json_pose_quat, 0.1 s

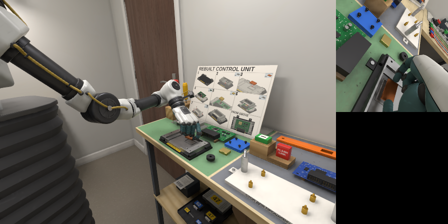R 460 -411 26, -12 0 -99, -37 -93 4, 22, tips 17 21 107, 17 71 108, 6 45 63, -11 43 56, -22 42 51. Base. Camera -78 -693 356, 78 54 -32, 55 -83 -9
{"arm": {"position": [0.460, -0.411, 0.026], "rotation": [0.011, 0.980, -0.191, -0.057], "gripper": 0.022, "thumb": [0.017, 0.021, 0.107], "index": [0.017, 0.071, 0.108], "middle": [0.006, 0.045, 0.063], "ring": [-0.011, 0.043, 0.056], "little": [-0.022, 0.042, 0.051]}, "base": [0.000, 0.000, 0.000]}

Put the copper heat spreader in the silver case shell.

{"arm": {"position": [0.458, -0.413, 0.022], "rotation": [0.008, 0.979, -0.195, -0.061], "gripper": 0.007, "thumb": [0.017, 0.031, 0.104], "index": [0.019, 0.060, 0.104], "little": [-0.021, 0.042, 0.051]}}
